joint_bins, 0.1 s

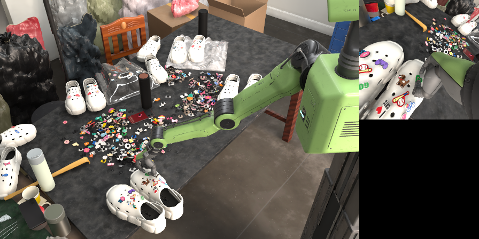R joints 39 9 27 -46 41, 613 -266 84, -12 29 -95, 72 -64 -29, 13, tips 17 27 107, 18 66 108, 6 43 73, -10 40 65. Torso joints 873. Camera 497 752 1301, -2 -74 -67, -100 5 -3

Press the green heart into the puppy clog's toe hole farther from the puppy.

126 128 133 126 126 16 128 130 128 128 126 128 128 128 128 128 128 128 128
